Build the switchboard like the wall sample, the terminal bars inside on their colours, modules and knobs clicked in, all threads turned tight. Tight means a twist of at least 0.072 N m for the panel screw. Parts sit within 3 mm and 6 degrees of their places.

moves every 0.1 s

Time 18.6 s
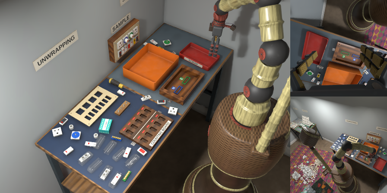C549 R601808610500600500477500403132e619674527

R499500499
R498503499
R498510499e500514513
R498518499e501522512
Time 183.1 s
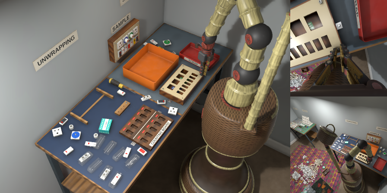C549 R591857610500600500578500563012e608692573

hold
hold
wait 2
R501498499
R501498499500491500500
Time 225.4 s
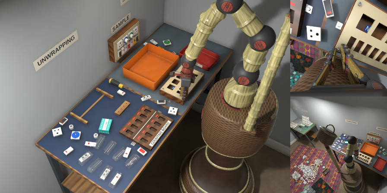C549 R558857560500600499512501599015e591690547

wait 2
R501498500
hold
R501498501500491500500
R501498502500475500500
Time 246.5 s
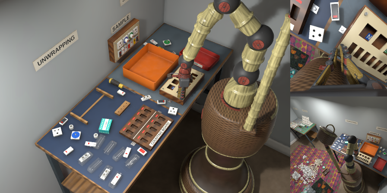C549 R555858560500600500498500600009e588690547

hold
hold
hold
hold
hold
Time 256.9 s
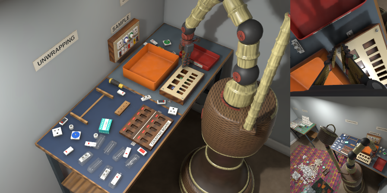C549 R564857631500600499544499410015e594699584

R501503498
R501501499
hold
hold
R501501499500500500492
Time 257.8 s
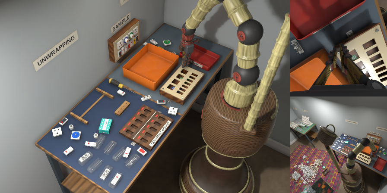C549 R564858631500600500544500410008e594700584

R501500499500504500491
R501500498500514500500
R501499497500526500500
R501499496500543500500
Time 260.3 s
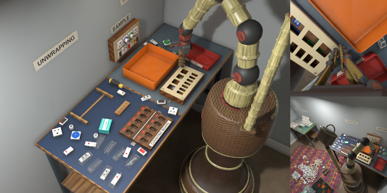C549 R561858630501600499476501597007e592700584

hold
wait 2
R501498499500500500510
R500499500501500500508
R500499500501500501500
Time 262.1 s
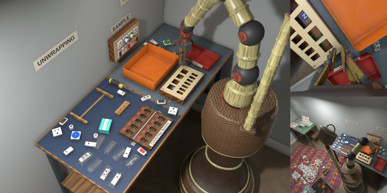C549 R562851629500600500456500590015e595696579

R518493489500449500500
R518498488500448500500
R519500488500448499500
R520499488500448499500
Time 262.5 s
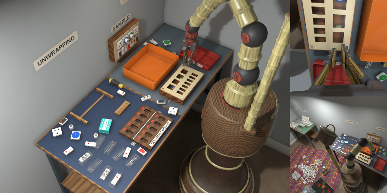C549 R569850625500600500408500540015e599693576

R520499488500447500500
R519499488500447500500
R519499488500448500500
R519499488500448500500
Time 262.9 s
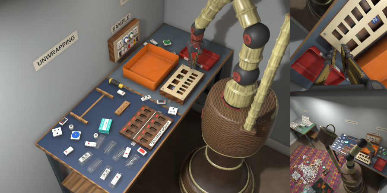C549 R577850620500600500405500468015e604691573

R520499488500448500500
R520499488501448499500
R520499488501448499500
R519500488500448499500
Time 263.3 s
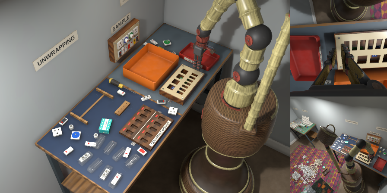C549 R585850616500600501450500414015e607690570

R519500488500448500500
R518503489500451500500
R515510491501458500500
R511515493500470499500
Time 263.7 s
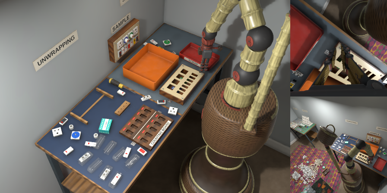C549 R591852612499600500514500401015e610689569

R505514496500484499500
R502510499
R500506500
R501503498
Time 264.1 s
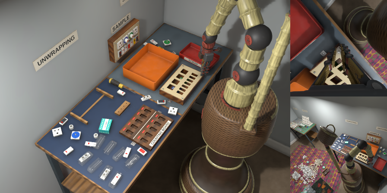C549 R593857612500600500528500404015e609692573

R501501498
hold
hold
R501500499500500500485
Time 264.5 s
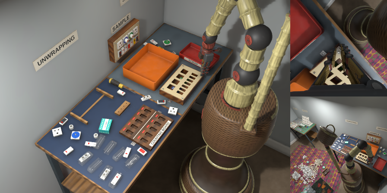C549 R593857612500600500527500404015e609692574

hold
R501500498500501500500
hold
R501500498500502500500
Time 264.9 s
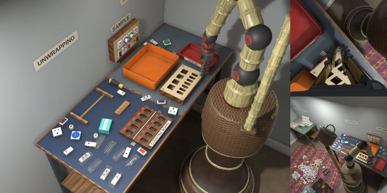C549 R593857611500600500527500404013e609692574

R501500499501504500500
R501499498501513500500
R501499497500526500500
R501499496500543500500
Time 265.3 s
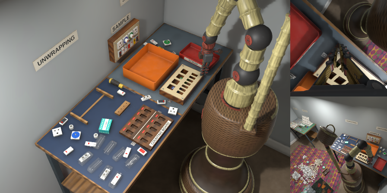C549 R593858611500600500509500400007e609692573

R500499495500555500500
R499499495500562500500
R498499496500564500500
R497499496500564500500
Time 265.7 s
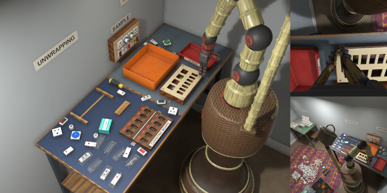C549 R592858610501600500434501425007e608692572

R496499497500563500500
R496499499500563501500
R496499500500564501500
R496499501500564501500
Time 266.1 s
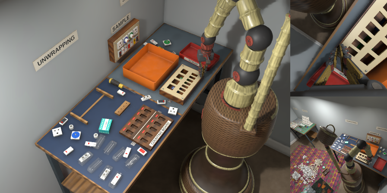C549 R591858609501600500400501502007e608693572

R497499502500563501500
R497499502500558500500
R498499503500552500500
R499499503501549500500
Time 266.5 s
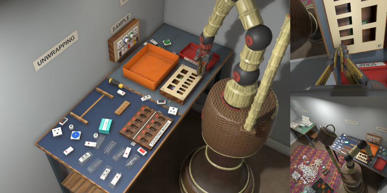C549 R589858610501600499432501573007e607693573

R499499503501548501500
R500499503501544500500
R500499502500537500500
R500499501500523500500
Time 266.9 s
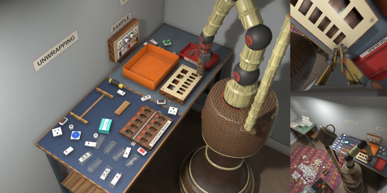C549 R589858611501600499485501599007e607693573

hold
hold
hold
R500499500501500501510
R500498500501500501508
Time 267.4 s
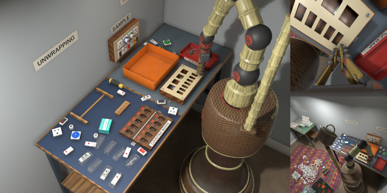C549 R589858611500600499493501600007e607693573

hold
hold
hold
hold
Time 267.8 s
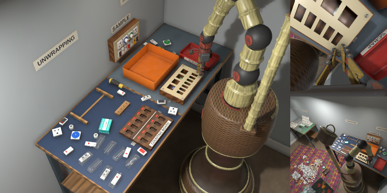C549 R589857611500600500493500600015e607693573

hold
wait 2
R501498499
R501491499
R501477499
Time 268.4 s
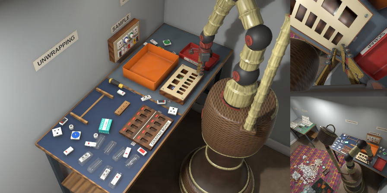C549 R589856611500600500493500600015e607692572

R501474499
R501483498
hold
hold
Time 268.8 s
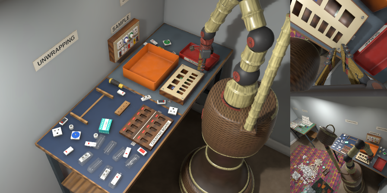C549 R589850611500600500493500600015e610689567

hold
hold
hold
R501498497
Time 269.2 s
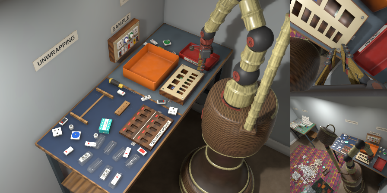C549 R589850611500600500493500600015e610689567

hold
R500498497
hold
hold
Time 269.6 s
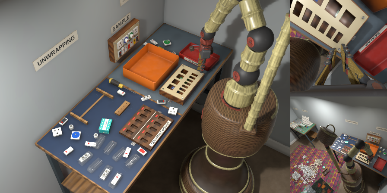C549 R589850611500600500493500600015e610689567

R501499499
R501498499500500500540
R501486500
R499471502
R491469516500498500500
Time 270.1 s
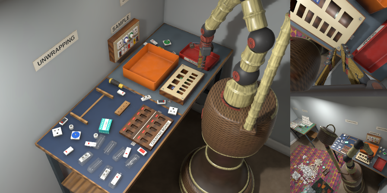C549 R588843612500600500493500600015e612686563

R481479534500497500500
R473491550499496500500
R469498557500496500500
R470500558500495500500
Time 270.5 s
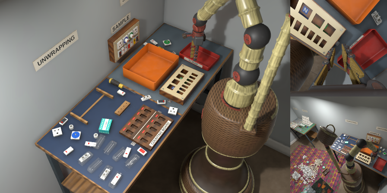C549 R577840631500600499488501599026e607688572

R471500555501495500500
R471498554501496501500
R471499553501496501500
R470499555501496501500
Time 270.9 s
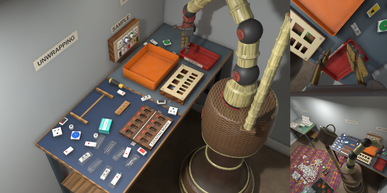C549 R565841654500600499481501598055e599696586

R470500555501496500500
R470500556501496500500
R470500555501495501500
R470500554502495501500
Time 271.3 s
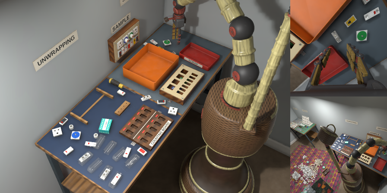C549 R552842677500600498475502597055e591708601

R471500554502496501500
R473508550501496501500
R476520545501496501500
R484531529
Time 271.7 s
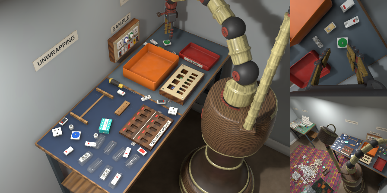C549 R541847696501600498470502595055e584724614

R492533513502498500500
R499522501
R501508498
R501498498501500501500
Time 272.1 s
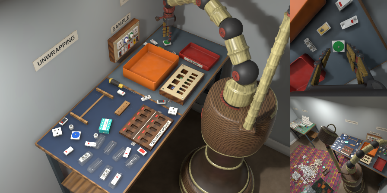C549 R540855698501600500469501595055e581732618

hold
R501499499
hold
R501499499
